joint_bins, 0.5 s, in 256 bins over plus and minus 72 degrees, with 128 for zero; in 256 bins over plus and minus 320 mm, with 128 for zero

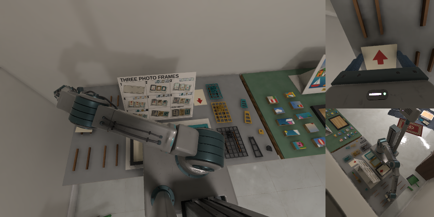R joints -71 75 -26 55 31 55 50, 405 581 30, 1 0 -100, -10 -100 0, 99. Torso joints 615. Base. Head -6 62. Camera -12 144 797, 47 -5 -88, -10 -99 0

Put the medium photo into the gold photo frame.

128 124 128 130 127 130 128 206 128 128 128 128 128 128
